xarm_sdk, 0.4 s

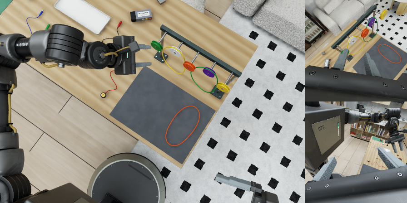R 342 -182 582, -27 92 -29, 86 36 36, 110. L 607 184 431, 59 -41 -69, -77 -53 -35, 42. Camera 367 4 1166, 16 11 -98, 54 -84 0
right.set_servo_cartesian([341.7, -181.6, 581.7, 129.1, -62.2, 160.5])
right.set_gripper_position(850)
left.set_servo_cartesian([606.8, 184.3, 431.1, -152.9, -39.1, -73.6])
left.set_gripper_position(324)

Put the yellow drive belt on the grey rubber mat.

right.set_servo_cartesian([341.8, -181.6, 582.9, 129.0, -62.2, 160.6])
left.set_servo_cartesian([653.9, 133.0, 390.0, -147.5, -22.6, -85.4])
left.set_gripper_position(201)
